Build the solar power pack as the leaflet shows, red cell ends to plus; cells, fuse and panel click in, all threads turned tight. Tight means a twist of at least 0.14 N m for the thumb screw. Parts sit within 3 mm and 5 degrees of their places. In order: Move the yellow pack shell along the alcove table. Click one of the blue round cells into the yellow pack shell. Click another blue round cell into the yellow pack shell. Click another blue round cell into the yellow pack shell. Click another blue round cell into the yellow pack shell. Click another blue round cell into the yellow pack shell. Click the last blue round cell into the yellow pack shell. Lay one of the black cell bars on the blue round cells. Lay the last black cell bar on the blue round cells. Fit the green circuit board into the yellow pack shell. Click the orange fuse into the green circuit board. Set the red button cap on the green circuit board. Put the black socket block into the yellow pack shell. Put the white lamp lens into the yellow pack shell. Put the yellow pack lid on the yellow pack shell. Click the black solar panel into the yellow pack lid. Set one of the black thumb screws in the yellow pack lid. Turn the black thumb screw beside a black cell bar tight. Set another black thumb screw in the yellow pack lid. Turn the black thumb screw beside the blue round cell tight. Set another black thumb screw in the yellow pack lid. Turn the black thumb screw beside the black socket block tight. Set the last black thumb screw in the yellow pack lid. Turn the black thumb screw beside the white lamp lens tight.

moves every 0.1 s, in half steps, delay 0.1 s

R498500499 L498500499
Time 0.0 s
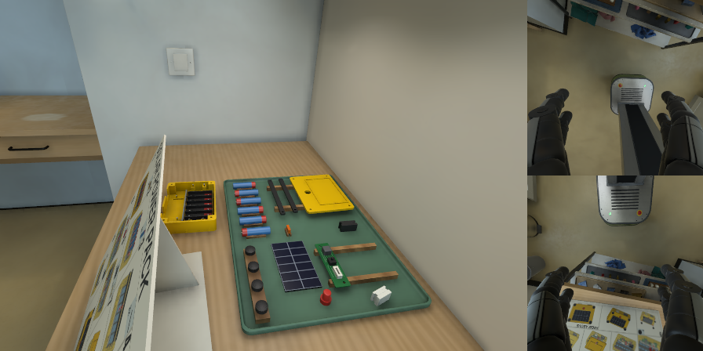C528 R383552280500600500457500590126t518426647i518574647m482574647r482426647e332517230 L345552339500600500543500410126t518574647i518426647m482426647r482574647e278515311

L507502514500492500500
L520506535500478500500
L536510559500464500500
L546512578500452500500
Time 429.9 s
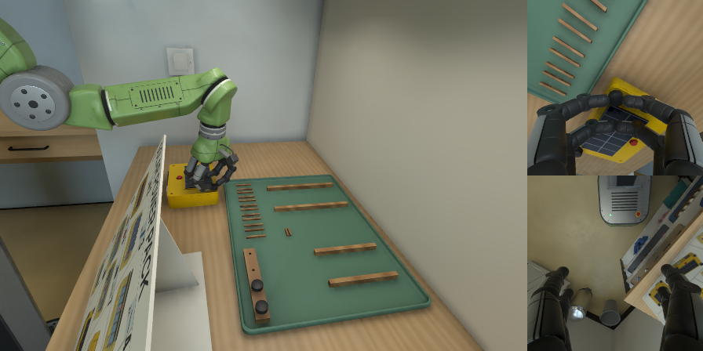C528 R386540270500600500569500572126t518426647i518574647m482574647r482426647e320506299 L469593415491599512420500440015t518516630i518485630m482493625r482507625e402531381

L512498502500612500500t500492496
L512500500500614500500i500512494
L512500497500612498500
L510500492500612498500
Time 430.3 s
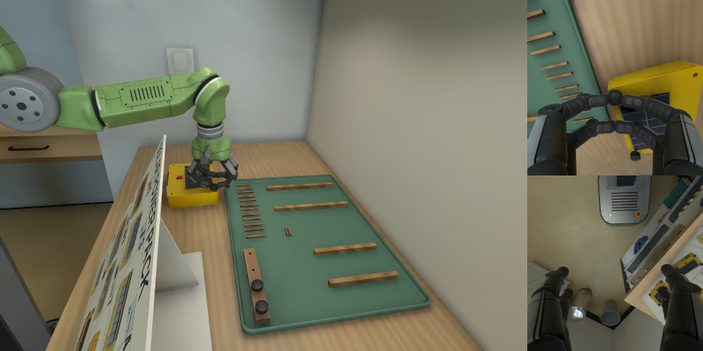C528 R385540270500600500569500572126t518426647i518574647m482574647r482426647e320506299 L472592416501599515400500507015t518515630i518484631m482493626r482507626e398531380

L508500490500612500500
L506500488500612500500
L505500486500612498500
L501500484500614498500
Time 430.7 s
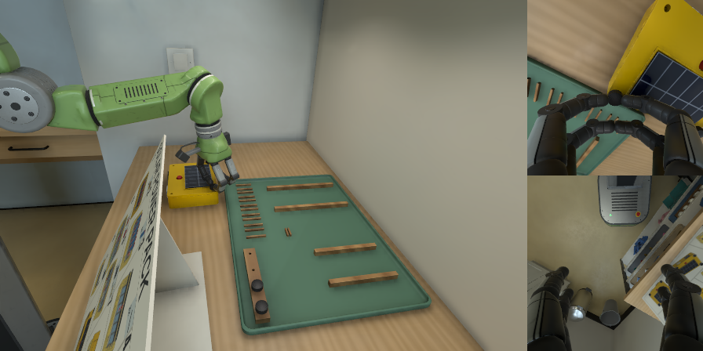C528 R385540270500600500569500572126t518426647i518574647m482574647r482426647e320506299 L476593414513599508445500584015t518515630i518484631m482493626r482507626e396531380

L497500484502614498500
L495500484500612500500
L491500486500612500500
L489500488500612500500
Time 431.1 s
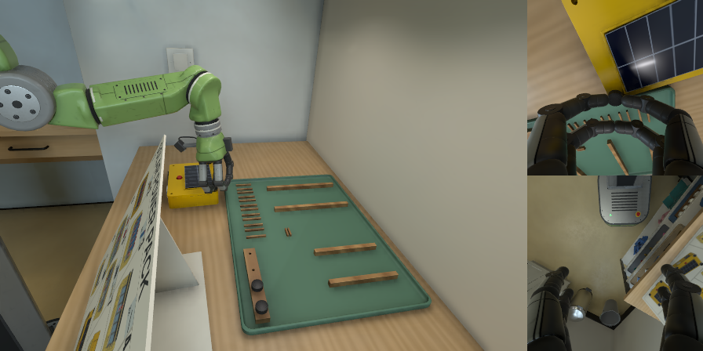C528 R385540270500600500569500572126t518426647i518574647m482574647r482426647e320506299 L476593410515599496525500597014t518515630i518484631m482493626r482507626e397530381

L484500489500614498500
L482500491500614498500
L482500495500612500500
L480500497500612500500
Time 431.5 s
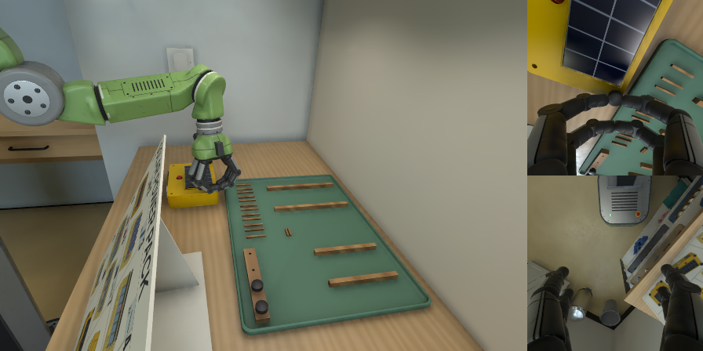C528 R385540270500600500569500572126t518426647i518574647m482574647r482426647e320506299 L474593407508599486588500547014t518515630i518485631m482493626r482507626e399529383

L480500501500612500500
L482500503500612500500
L482498507500612500500
L484498511500612500500
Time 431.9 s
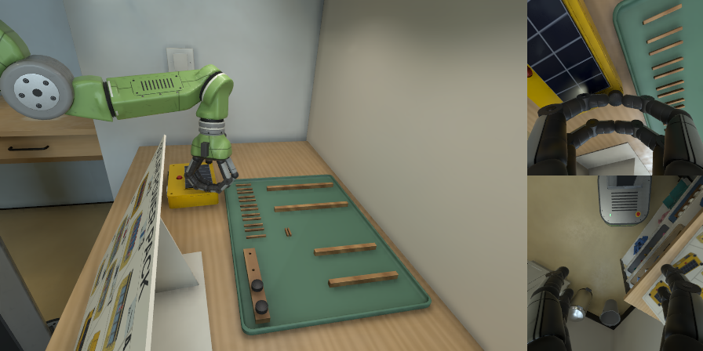C528 R385540270500600500569500572126t518426647i518574647m482574647r482426647e320506299 L470593407495599485595500468015t518515630i518485630m482493626r482507626e403526384

L485500513500614500500
L489500516500614498500
L491500516500604500500
L495500514500590500500
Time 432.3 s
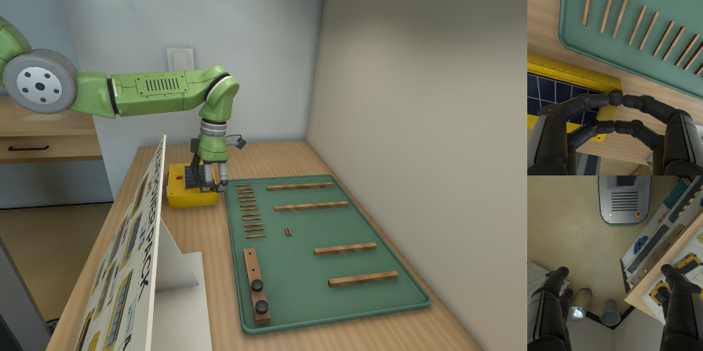C528 R385540270500600500569500572126t518426647i518574647m482574647r482426647e320506299 L467593410486599493540499408014t518515630i518485630m482493626r482507626e405524384

L498500512500570500500
L498500508500550500500
L498500506500530500500
L498500502500514500500
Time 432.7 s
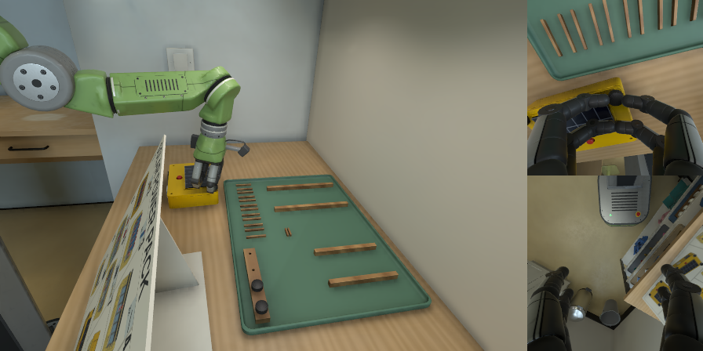C528 R385540270500600500569500572126t518426647i518574647m482574647r482426647e320506299 L467593412485599501488500401014t518515630i518485630m482493626r482507626e405522383

hold
hold
Lt500494497i500509495
Lt500498499i500503499m500501500r500499500
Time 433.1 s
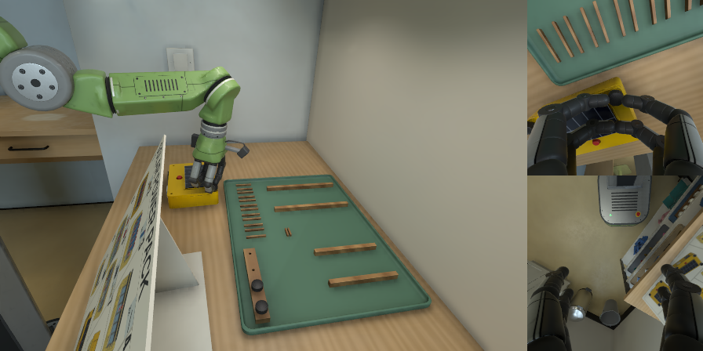C528 R385540270500600500569500572126t518426647i518574647m482574647r482426647e320506299 L467593412485599503481500402014t518515630i518485630m482493626r482507626e405522383

Lt500501500i500499500m500499500r500501500
Lt500501500i500499500
Lt500502500i500498500m500498500r500502500
Lt500502500i500498500m500497500r500503500
Lt500506500i500494500m500492501r500508501
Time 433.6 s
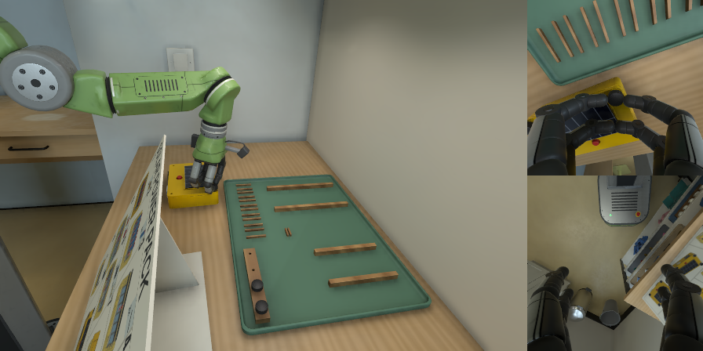C528 R385540270500600500569500572126t518426647i518574647m482574647r482426647e320506299 L467593412485599502482500402018t518517631i518483631m482492626r482508626e405522383

Li500494500m500490503r500510503
Lt500503500i500497500m500490503r500510503
Lm500493503r500507503
Lt500499500i500501500
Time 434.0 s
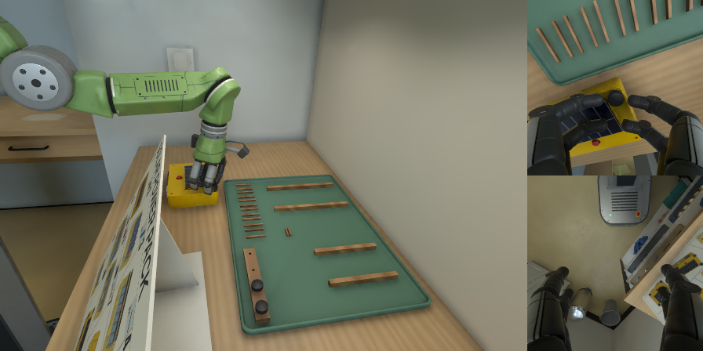C528 R386540270500600500569500572126t518426647i518574647m482574647r482426647e320506299 L467593412485599502482499402029t518523631i518477631m482482629r482518629e405522383

Lr500502501
L498498500500492500500
L498496494500454500500
L499496486500412500500
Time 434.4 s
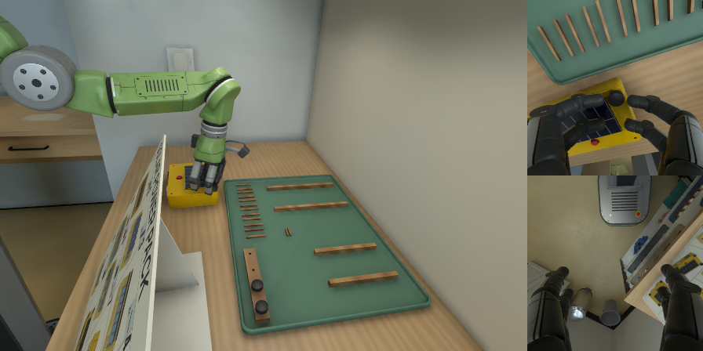C528 R385540270500600500569500572126t518426647i518574647m482574647r482426647e320506299 L467593412484599501488500401027t518522631i518478631m482479630r482521630e405522383

L501498484500390500500
L503498484500386500500
L507498486500388500500
L508498488500388500500
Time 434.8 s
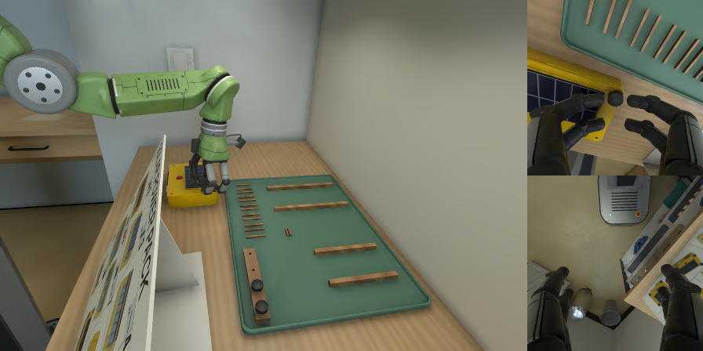C528 R386540270500600500569500572126t518426647i518574647m482574647r482426647e320506299 L468593408488599490562500421027t518522631i518478631m482479630r482521630e405524384

L510498490500386500500
L512498495500386500500
L514498499500386500500
L514498501500388500500
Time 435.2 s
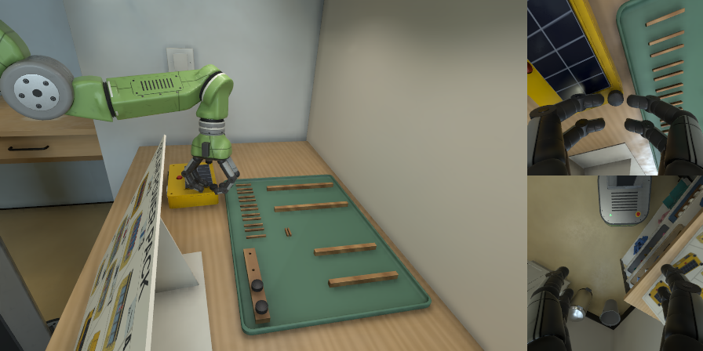C528 R385540270500600500569500572126t518426647i518574647m482574647r482426647e320506299 L471593407499599484600500493027t518522631i518478631m482479630r482521630e403527384

L514498503500388500500
L512498506500386500500
L510498510500386498500
L507498514500386498500
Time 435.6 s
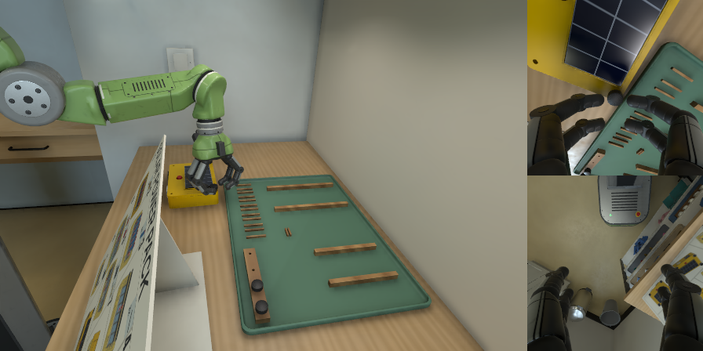C528 R385540270500600500569500572126t518426647i518574647m482574647r482426647e320506299 L475593408509599487580500560027t518522631i518478631m482479630r482521630e399529382

L505500514498388500500
L503500514498388500500
L499498516500386500500
L493498518500386500500
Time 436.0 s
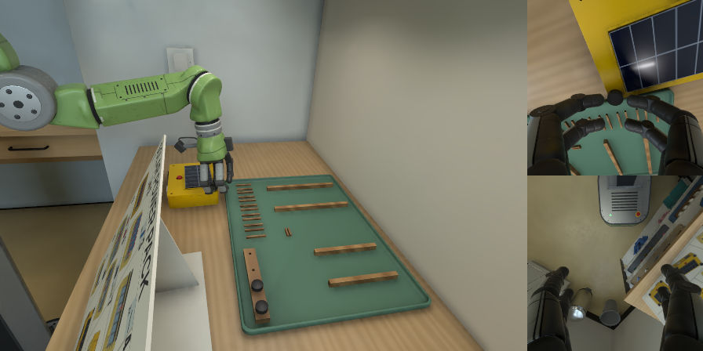C528 R385540270500600500569500572126t518426647i518574647m482574647r482426647e320506299 L477593412516599499499501600027t518522631i518478631m482479630r482521630e396531381

L491498516500386500500
L489498514500386500500
L486498511500386502500
L484500509500386502500
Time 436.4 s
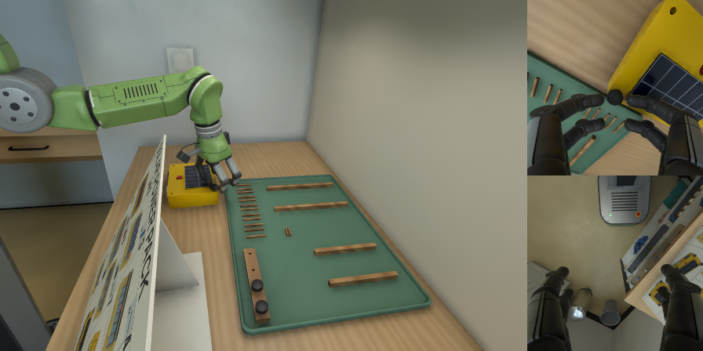C528 R385540270500600500569500572126t518426647i518574647m482574647r482426647e320506299 L475593415511599511425501566027t518522631i518478631m482479630r482521630e396531380

L484498505500388500500
L482498503500388500500
L482498499500388500500
L482498495500388500500
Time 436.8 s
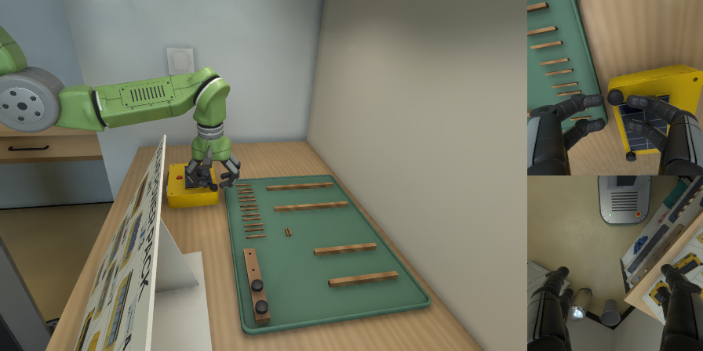C528 R385540270500600500569500572126t518426647i518574647m482574647r482426647e320506299 L471593416499599515400500490027t518522631i518478631m482479630r482521630e399531380

L484498493500402500500
L486498495500422502500
L490498496500446500500
L494498496500464500500
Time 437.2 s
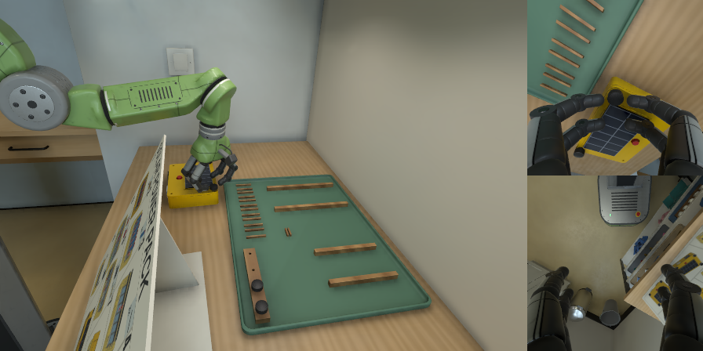C528 R385540270500600500569500572126t518426647i518574647m482574647r482426647e320506299 L468593415489599511427500431027t518522631i518478631m482479630r482521630e402531382

L496498498500482500500
hold
hold
Lt500497500i500503500m500502500r500498500
Lt500491500i500508500m500508500r500492500
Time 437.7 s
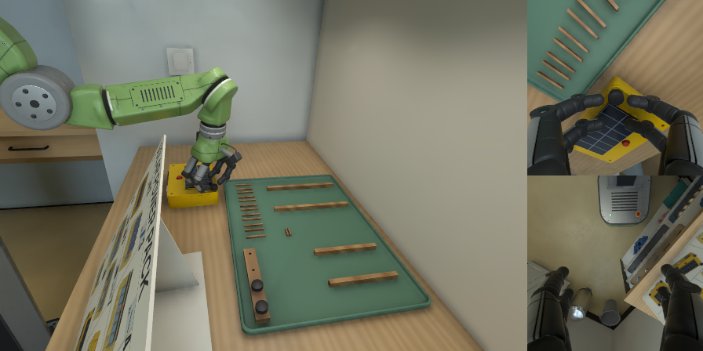C528 R385540270500600500569500572126t518426647i518574647m482574647r482426647e320506299 L468593415488599510436500423027t518522631i518478631m482479630r482521630e403530382

Lt500499500i500501500m500501500r500499500
Lt500498499i500504498m500504498r500496498
Lt500496497i500507496m500506496r500494496
Lt500492496i500511494m500511495r500489495
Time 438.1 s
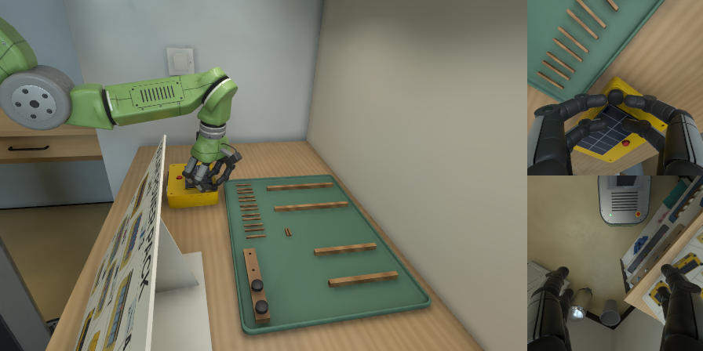C528 R385540270500600500569500572126t518426647i518574647m482574647r482426647e320506299 L468593415488599510436500423018t518518630i518483630m482483629r482517629e403530382

Li500509496m500508497
Lm500505499r500495499
L498498500500508500500t500492497i500510496m500503500r500497500
L504498504500546500500i500511496m500503500r500497500
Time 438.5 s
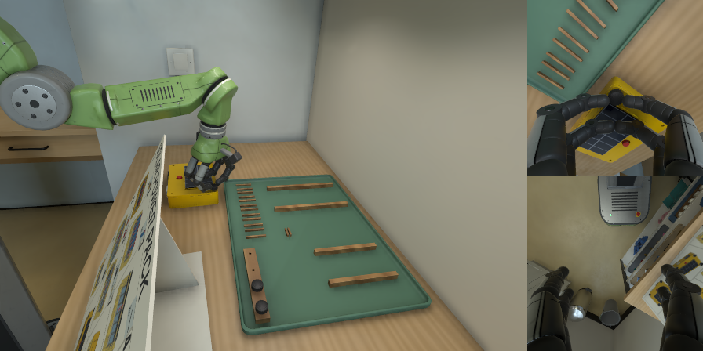C528 R385540270500600500569500572126t518426647i518574647m482574647r482426647e320506299 L468593415488599510435500424015t518516630i518485629m482492626r482507626e403530382

L508500508500586500500t500491496i500512495m500504499
L512500506500608498500
L512500504500612498500
L512502500500614500500
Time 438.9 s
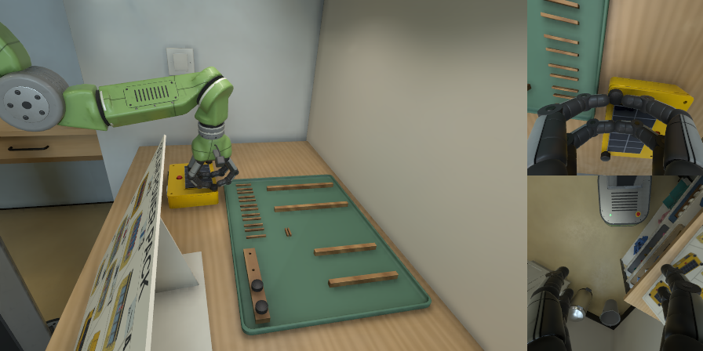C528 R385540270500600500569500572126t518426647i518574647m482574647r482426647e320506299 L471592416497599515403500476014t518515630i518485630m482494627r482507627e401531381

L512502499500612500500
L510502494500612500500
L508502492500612500500
L506502490500614498500
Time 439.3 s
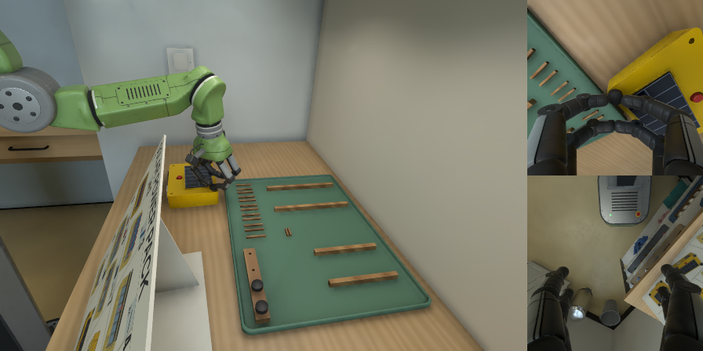C528 R385540270500600500569500572126t518426647i518574647m482574647r482426647e320506299 L474592415508599512416500555014t518515630i518484630m482494627r482507627e397531380

L504502488500614498500
L501500486502614498500
L499502486502612500500
L495502486500612500500
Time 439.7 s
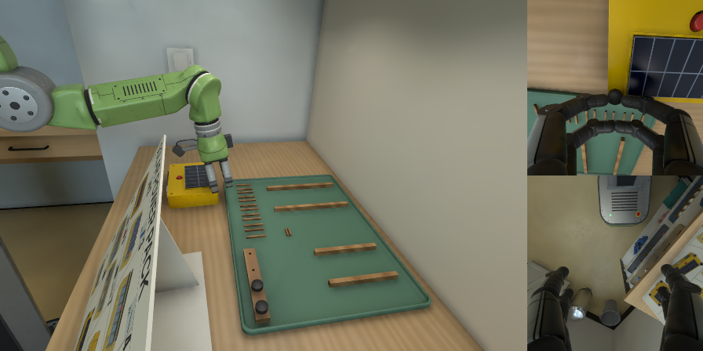C528 R385540270500600500569500572126t518426647i518574647m482574647r482426647e320506299 L476592412516599503484500599014t518514630i518484630m482494627r482507627e396531380

L491502486500612500500
L489502488500612500500
L484502489500612500500
L482502493500614500500
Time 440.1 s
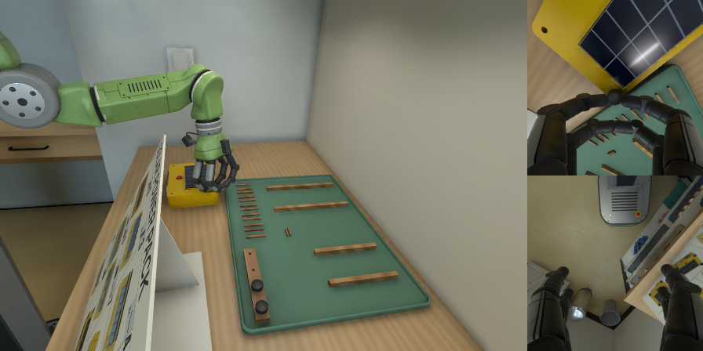C528 R385540270500600500569500572126t518426647i518574647m482574647r482426647e320506299 L476592409512599491561500579014t518515630i518484630m482494627r482507627e398530382

L480502495500614500500
L480502499500612500500
L480502501498612500500t500492496i500514493r500497499
L480502505500612500500
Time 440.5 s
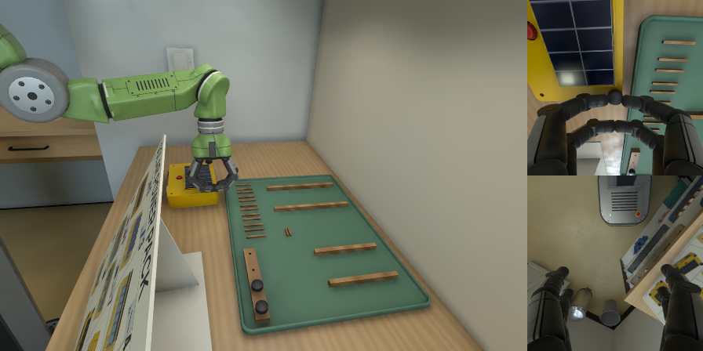C528 R385540270500600500569500572126t518426647i518574647m482574647r482426647e320506299 L472592407502599485600500508014t518515630i518484630m482494627r482507627e401528383

L482502509500612500500
L484502511500614500500
L485502515500612500500
L487502517500612500500
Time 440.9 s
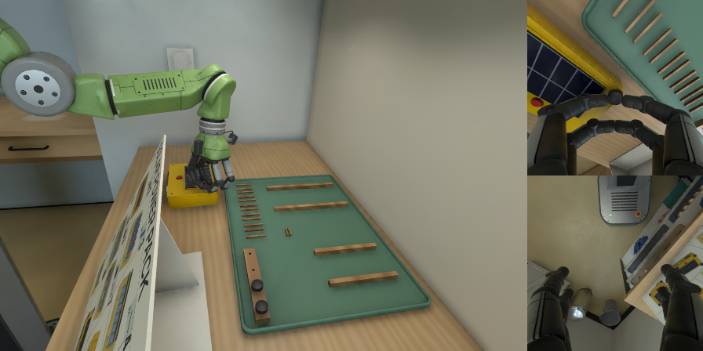C528 R385540270500600500569500572126t518426647i518574647m482574647r482426647e320506299 L468592408490599488574499432014t518515631i518485630m482494627r482506627e404525384

L491502518502610502500
L493502516502598502500
L495502514500582500500
L498502512500560500500
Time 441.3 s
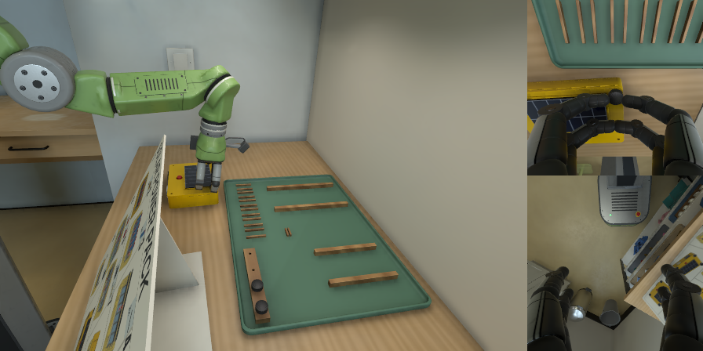C528 R385540270500600500569500572126t518426647i518574647m482574647r482426647e320506299 L467592411485599499508500400014t518515631i518485630m482494627r482506627e405523384

L498502508500540502500
L498502506500520502500
hold
L498502502502500500500
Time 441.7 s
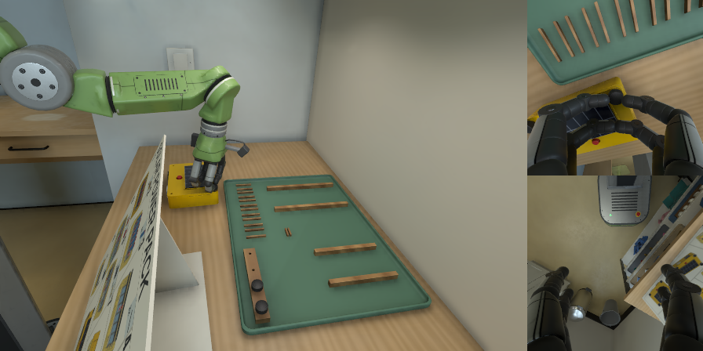C528 R385540270500600500569500572126t518426647i518574647m482574647r482426647e320506299 L467592412485599502482499402014t518515631i518485630m482494627r482506627e405522383

hold
Lt500494497i500510495m500502499r500498499
Lt500498499i500504499m500501500r500499500
Lt500501500i500499500m500499500r500501500
Lt500501500
Lt500502500i500497500m500498500r500502500
Lt500503500i500497500m500497500r500503500
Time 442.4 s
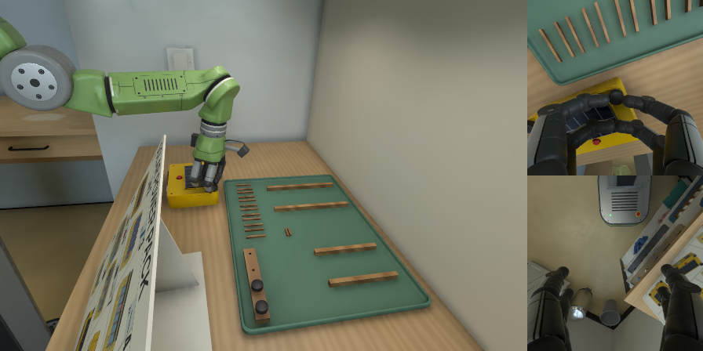C528 R385540270500600500569500572126t518426647i518574647m482574647r482426647e320506299 L467592412485599503482500402016t518516631i518484630m482493627r482507627e405522383

Lt500506500i500494500m500492501r500508501
Lt500507501i500494500m500489502r500511502
Lt500503500i500497500m500490502r500510502
Lm500493502r500507502
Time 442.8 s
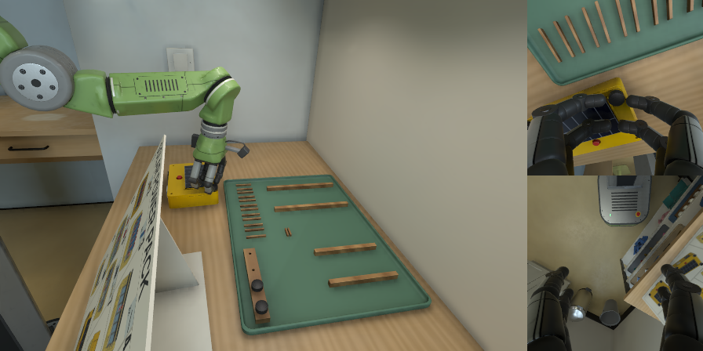C528 R386540270500600500569500572126t518426647i518574647m482574647r482426647e320506299 L467593413485599503482500402027t518522631i518479630m482486628r482514628e405522383

Lt501498500
Lm500498501r500502501
L498498500500492500500m500499501r500501501
L498498494500454500500
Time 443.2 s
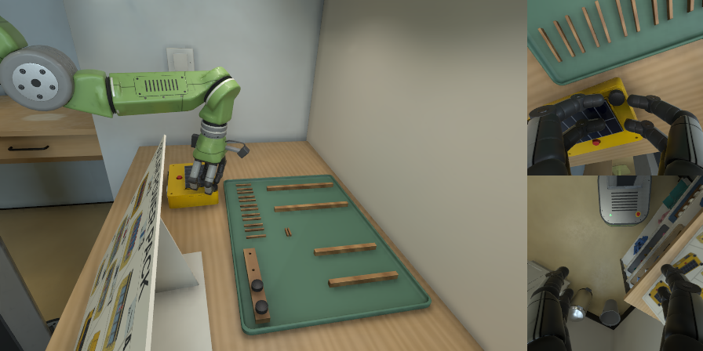C528 R385540270500600500569500572126t518426647i518574647m482574647r482426647e320506299 L467593413485599503482500402028t519522631i518478630m482479630r482521630e405522383

L499498486500412500500
L501498484498392500500
L503498484498388500500
L507498486500386500500
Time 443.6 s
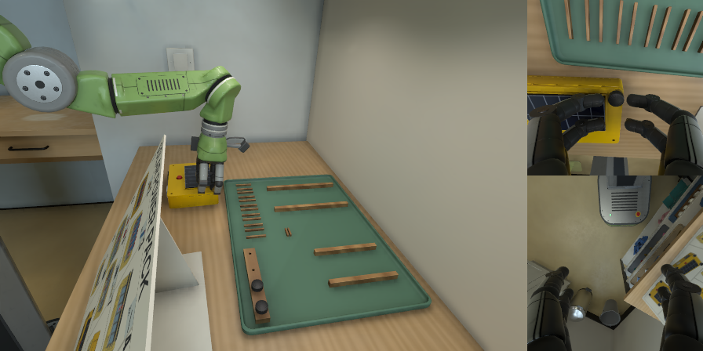C528 R386540270500600500569500572126t518426647i518574647m482574647r482426647e320506299 L468593410485599494534500406027t519522631i518478630m482479631r482521631e406523384

L508498488500386500500
L512498491500386500500
L512498495500388500500
L514498497500386500500
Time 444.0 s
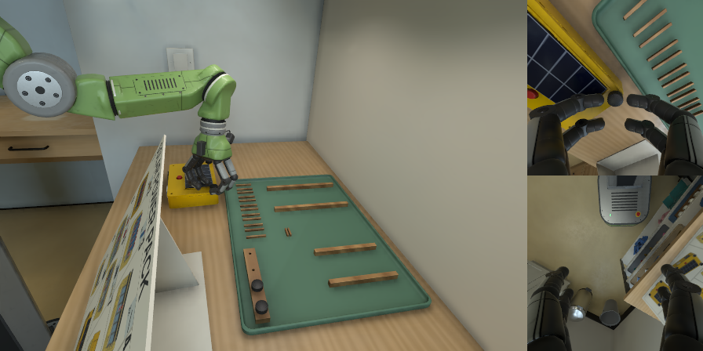C528 R385540270500600500569500572126t518426647i518574647m482574647r482426647e320506299 L470593407494599485592500462027t519522631i518478630m482479631r482521631e404526384

L514498501500386500500
L512498504500386500500
L512498508500388500500
L510500510500386500500
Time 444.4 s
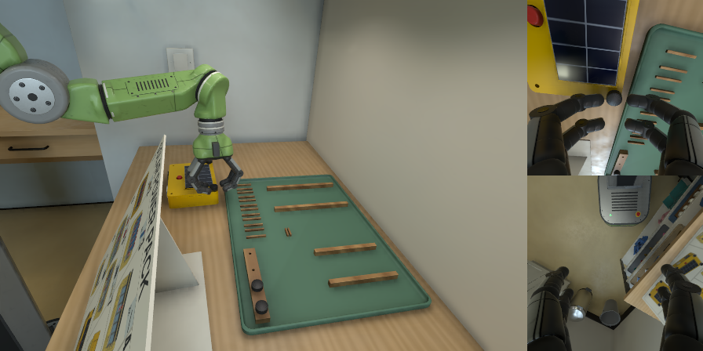C528 R385540270500600500569500572126t518426647i518574647m482574647r482426647e320506299 L474593407505599485594500533027t519522631i518478630m482479631r482521631e400528383

L509498512500386500500
L505498514500386500500
L501498514500386500500
L497500516500388500500
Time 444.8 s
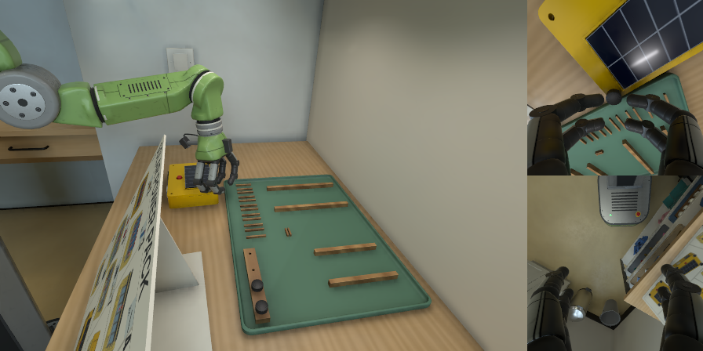C528 R385540270500600500569500572126t518426647i518574647m482574647r482426647e320506299 L477592410515599495529500596027t519522631i518478630m482479631r482521631e397530381

L495498516500388498500
L491498516500386500500
L489498514500386500500
L486498511500386500500
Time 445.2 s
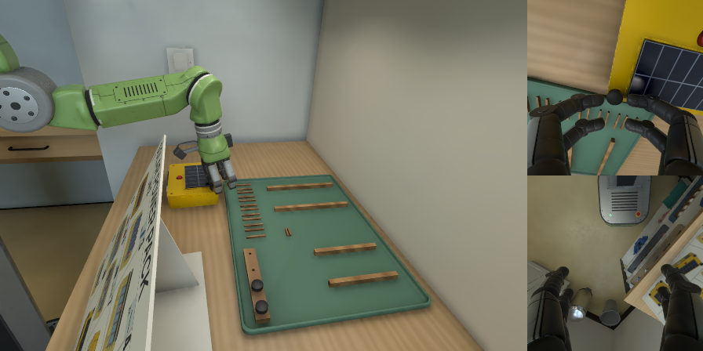C528 R385540270500600500569500572126t518426647i518574647m482574647r482426647e320506299 L476593414513599507450500586027t519522631i518478630m482479631r482521631e396531380

L484500509500386500500
L484498507500386500500
L482498503500386500500
L482498499500386500500
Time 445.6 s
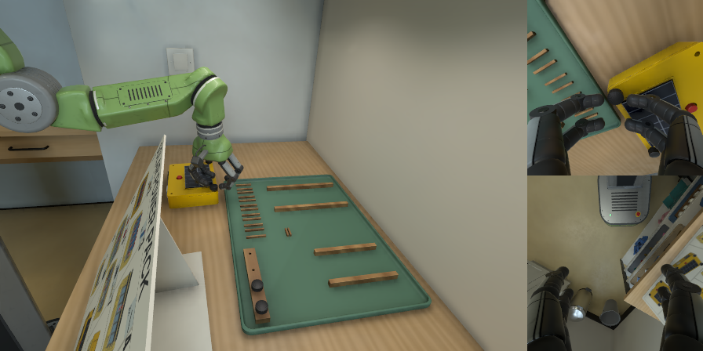C528 R385540270500600500569500572126t518426647i518574647m482574647r482426647e320506299 L473593416503599515402500521027t519522631i518478630m482479631r482521631e398531380

L480498495500390500500
L484498495500404500500
L488500494500424502500
L492498496500446500500
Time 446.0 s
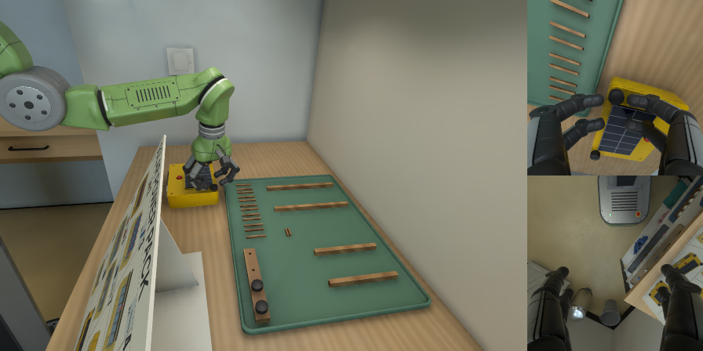C528 R386540270500600500569500572126t518426647i518574647m482574647r482426647e320506299 L469593416492599513416501446027t519522631i518478630m482479631r482521631e402531381

L494498496500464500500
L494498498498482500500
hold
L498498500500500500500
